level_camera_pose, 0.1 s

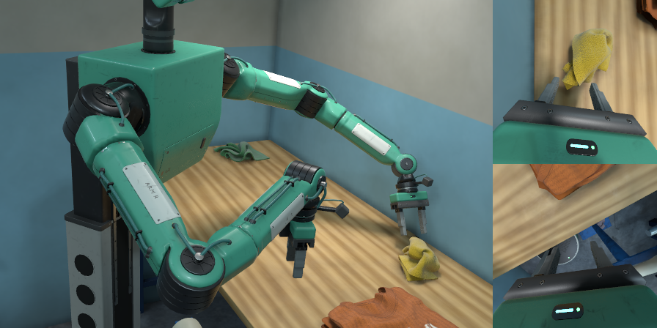R 152 676 1096, -1 100 -1, 13 -1 -99, 62. L 578 817 1558, 15 85 -51, -96 0 -29, 62. Base. Camera 1696, 2 37 93, 100 -6 0
R538669524499600499513499401062 L644704639515585449404500471062 B500500500

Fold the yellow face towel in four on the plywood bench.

L645705638515585449404500471062
